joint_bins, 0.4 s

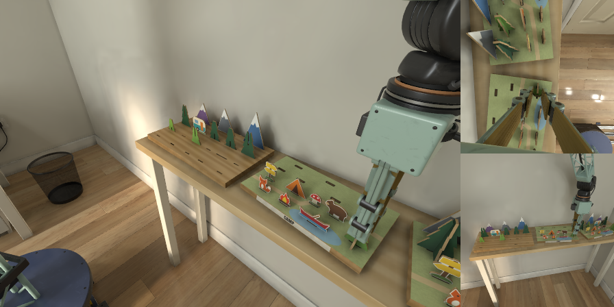R joints -6 74 60 0 46 43, 1028 113 837, 0 0 -100, -60 -80 0, 24. Torso joints 307. Camera 844 -232 1184, -18 82 -54, 98 21 0

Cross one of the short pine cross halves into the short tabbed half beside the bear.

128 128 128 128 128 128 54 128
